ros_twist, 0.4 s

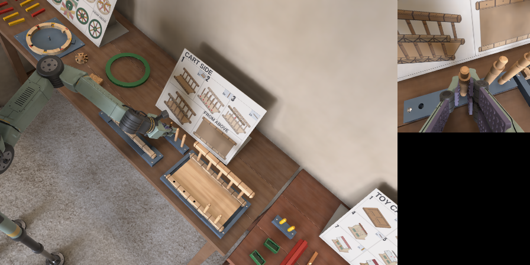R 747 -368 56, 64 -31 -71, -43 -90 1, 10. Base. Camera 128 -698 1213, 50 17 -85, 56 -81 17

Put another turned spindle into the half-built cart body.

twist: {linear: {x: -0.022, y: 0.010, z: 0.069}, angular: {x: 0.00, y: 0.00, z: 0.00}}
gripper: {position: 0.000}
cmd_vel: {linear: {x: 0.000, y: 0.000}, angular: {z: 0.000}}
